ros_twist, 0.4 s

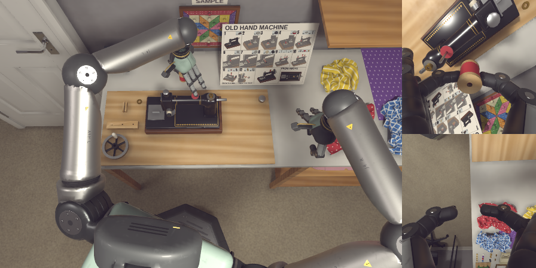R 544 -269 378, 0 0 -100, 89 45 0, 30, tips 0 -25 129, 23 102 129, 0 23 131, -23 103 129. L 631 224 313, -2 1 -100, 33 95 0, 22, tips 0 22 129, 23 -85 143, 0 -18 130, -23 -84 143. Base. Camera 154 -66 1199, 31 14 -94, 40 -92 -1

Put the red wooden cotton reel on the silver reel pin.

right_twist: {linear: {x: 0.000, y: -0.003, z: -0.001}, angular: {x: 0.00, y: 0.00, z: 0.00}}
right_gripper: {position: 0.031}
right_thumb: {thumb_x: 0.000, thumb_y: 0.000, thumb_z: 0.000}
right_index: {index_x: 0.000, index_y: 0.000, index_z: 0.000}
right_middle: {middle_x: 0.000, middle_y: 0.000, middle_z: 0.000}
right_ring: {ring_x: 0.000, ring_y: 0.000, ring_z: 0.000}
left_twist: {linear: {x: 0.002, y: -0.145, z: 0.019}, angular: {x: 0.02, y: 0.00, z: -0.64}}
left_gripper: {position: 0.007}
left_thumb: {thumb_x: 0.000, thumb_y: 0.000, thumb_z: 0.000}
left_index: {index_x: 0.000, index_y: 0.000, index_z: 0.000}
left_middle: {middle_x: 0.000, middle_y: 0.002, middle_z: -0.002}
left_ring: {ring_x: 0.000, ring_y: 0.000, ring_z: 0.000}
cmd_vel: {linear: {x: 0.000, y: 0.000}, angular: {z: 0.000}}
